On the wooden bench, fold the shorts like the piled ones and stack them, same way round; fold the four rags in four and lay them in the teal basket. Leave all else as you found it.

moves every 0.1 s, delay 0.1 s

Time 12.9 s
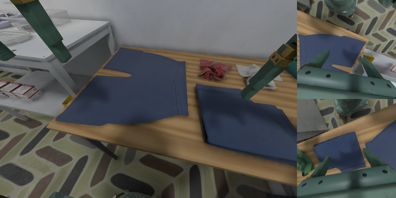C550 R559537279500600500407500537098e618505244 L448523292501600504400501504099e384500278 E512550

R489511510501515501500 L489516503500484500500
R489511510500515500496 L489516503499484500496
R489511510500516500500 L489517503499484500500
R489511510500516500495 L489516503500484499495
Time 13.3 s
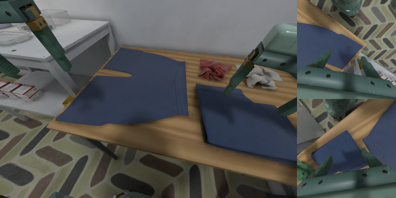C550 R554542284500600500418500558089e616507251 L443530293500600503402501481090e379506277 E512550

R490510510501515500500 L489516503500484500500
R490511510501515500495 L489516503500484500495
R489511510500515500500 L489516503500485500500
R489511511500516500496 L489516502500485499496
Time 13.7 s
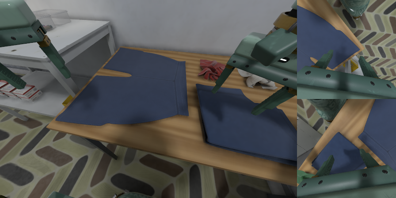C550 R550547289500600500434500575079e613509256 L438538295500600503410501457080e375512275 E512550

R489510511500516500500 L489516503499484499500
R490510510500515500495 L489516503499484500495
R490511510501515500500 L489516503500485500500
R489511510501515500495 L489516503500484500495
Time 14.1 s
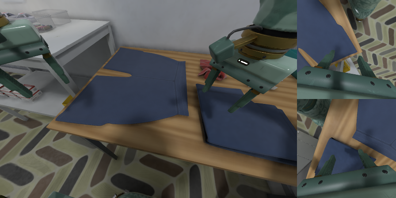C550 R544553294500600499457501590070e608513264 L433546296500600502424501435071e370519271 E512550

R489510510500515501500 L489516503500484500500
R490511510500516501496 L489516503500484500496
R490511510501516500500 L489516502500485500500
R489511510501515500495 L489516502500485500495
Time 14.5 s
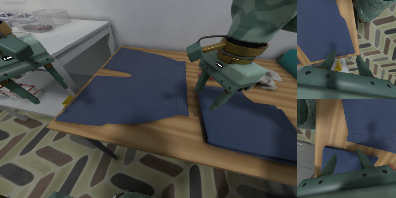C550 R540557298499600499477501597061e605516267 L429553298500600501440501420062e368524269 E512550

R489511510500515500500 L489516503499484499500
R489511511500515500496 L489516504500484499496
R489511511500515500500 L489516503500484500500
R490510510501515500500 L490516502500485500497
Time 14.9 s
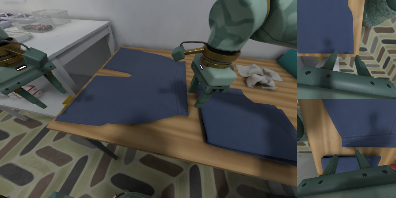C550 R535562303500600499500501600052e600519272 L424560299500600500461500408053e365529264 E512550

R492508508501513500500 L492513502500488500500
R494505505500508500500 L494508502500492500500
R497502502500504500500 L497504500500495500500
R499501500500501500497 L499501499
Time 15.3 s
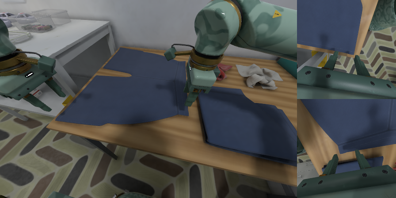C550 R532566307500600500519501598052e596522275 L420566301500600500478500402050e364532261 E512550

hold
hold
hold
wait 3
R501498499
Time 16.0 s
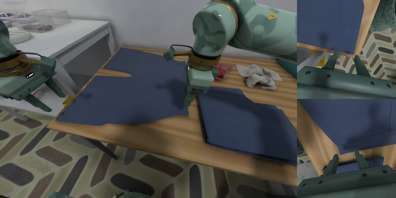C550 R531566307500600499520501598049e596522276 L420566301500600500480500402050e364532261 E512550

hold
hold
hold
R500508499 L499507499
R501517499 L499516499
